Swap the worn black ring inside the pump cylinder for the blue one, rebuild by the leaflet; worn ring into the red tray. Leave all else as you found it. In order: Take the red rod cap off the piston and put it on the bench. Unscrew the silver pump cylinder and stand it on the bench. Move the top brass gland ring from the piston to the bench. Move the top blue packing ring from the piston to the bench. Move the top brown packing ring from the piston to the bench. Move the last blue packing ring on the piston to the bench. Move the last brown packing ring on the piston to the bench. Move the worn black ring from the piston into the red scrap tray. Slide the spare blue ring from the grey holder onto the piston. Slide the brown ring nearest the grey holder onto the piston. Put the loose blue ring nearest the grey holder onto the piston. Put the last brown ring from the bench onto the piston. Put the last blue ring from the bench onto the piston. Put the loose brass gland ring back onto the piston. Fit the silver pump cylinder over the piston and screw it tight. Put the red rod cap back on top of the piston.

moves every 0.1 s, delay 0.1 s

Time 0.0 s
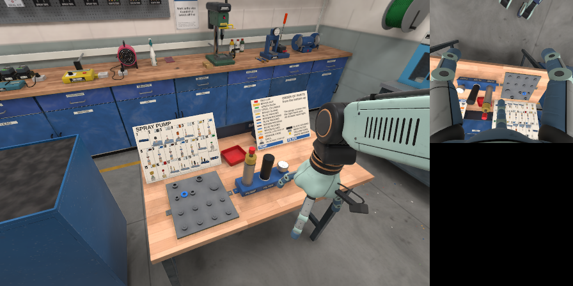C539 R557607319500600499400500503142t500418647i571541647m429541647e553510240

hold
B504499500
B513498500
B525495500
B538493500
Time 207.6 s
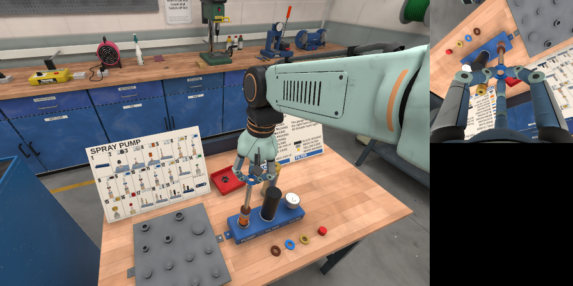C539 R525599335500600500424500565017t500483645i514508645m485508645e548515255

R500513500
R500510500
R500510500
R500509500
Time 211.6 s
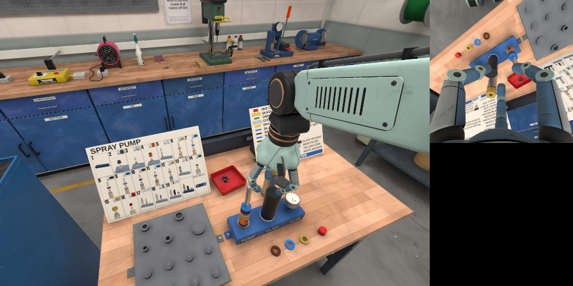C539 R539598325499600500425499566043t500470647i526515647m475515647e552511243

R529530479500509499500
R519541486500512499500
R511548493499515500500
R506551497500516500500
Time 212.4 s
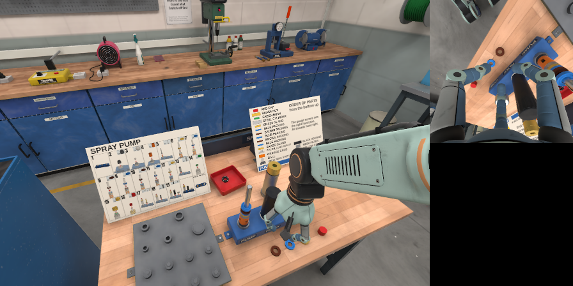C539 R550637317500600499457500590043t500470647i526515647m475515647e552514255

R503549499501510500500
R502544499500505500500
R500532499500502500500
R500520499
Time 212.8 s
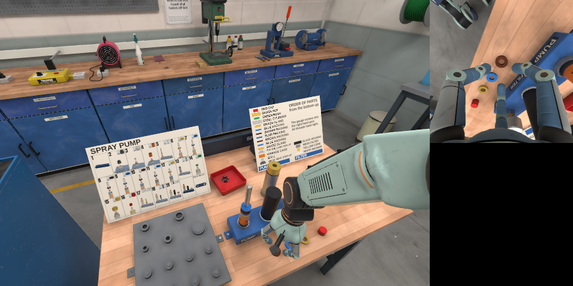C539 R551655317500600499466500594043t500471647i526515647m475515647e552521268

R500509500
R500503500
hold
R500500500
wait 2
R500505500
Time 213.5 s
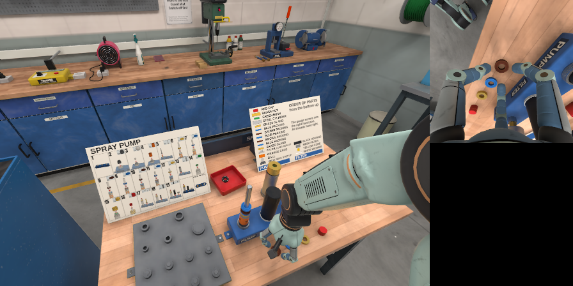C539 R551658317500600500466500594043t500470647i526515647m475515647e552522271

R500510500
R500514501
R499516500
R499513500
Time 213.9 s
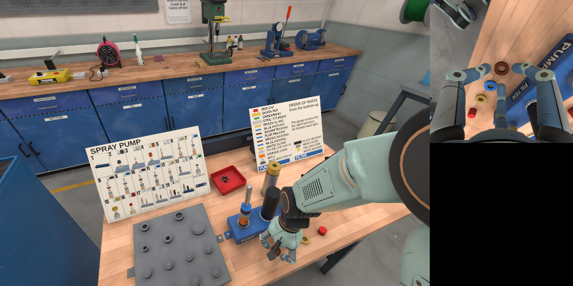C539 R551663317500600500466500594043t500470647i526515647m475515647e552525275

R500508500
R500503500
R500501500
hold
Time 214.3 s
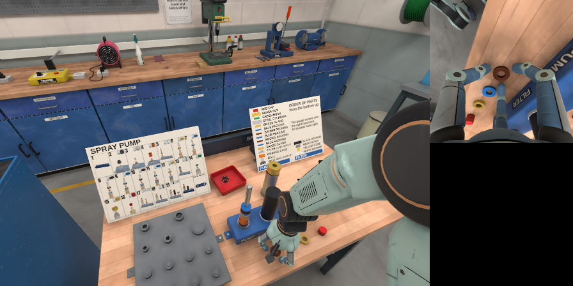C539 R551665317500600500466500594043t500471647i526515647m475515647e552526277

Rt500506500i495497500m505497500
hold
Ri495497500
Rt500506500i495497500m505497500
Rt500506500i495497500m505497500
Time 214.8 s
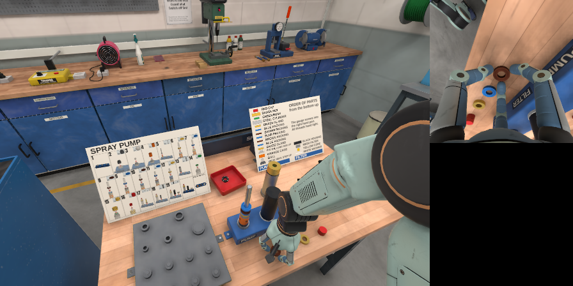C539 R551665317500600500466500594032t500476647i521512647m479512647e552526277

Rt500506500i495497500m505497500
Rt500502499i498499499m502499499
Rt500506497i493496496m506496496
Ri492495496m508496496
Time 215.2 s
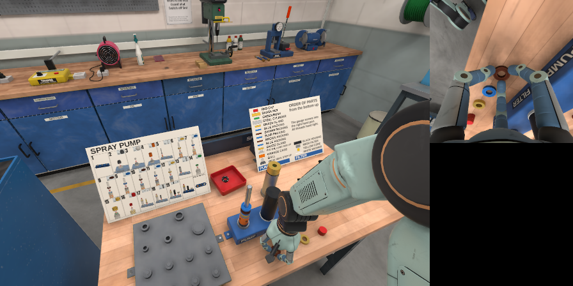C539 R551665317500600500466500594026t500479647i519511647m482510647e552526277

R500500500m507496497
R500498500
Rt500505498m504498498
R500499500t500504499i495497498m504497498
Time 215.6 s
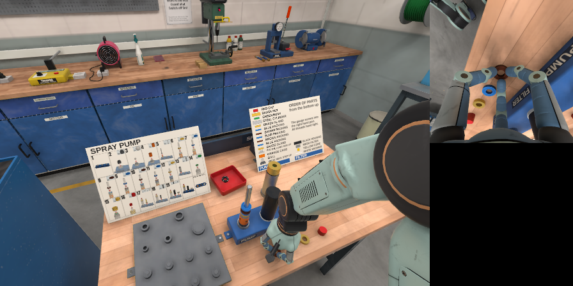C539 R551665317500600500466500594017t500483645i515508645m486508645e552525276

Ri494497497m506497497
Rt500505498i493497497m507496497
R500499500t500506497i492496496m508496496
Rt500507497i491495496m509495496
